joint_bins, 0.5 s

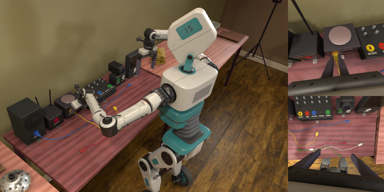R joints 112 8 -80 90 -68 102 -93, 370 26 298, 0 0 -100, 0 -100 0, 128. L joints 19 78 -24 102 61 -61 33, 517 498 71, 52 10 -85, 19 -98 0, 19. Torso joints 322. Base. Camera -583 1075 1180, 52 -59 -61, -68 -72 11

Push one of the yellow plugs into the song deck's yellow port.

128 128 128 128 128 128 128 255 129 126 128 128 125 127 129 0 128 128 128 128
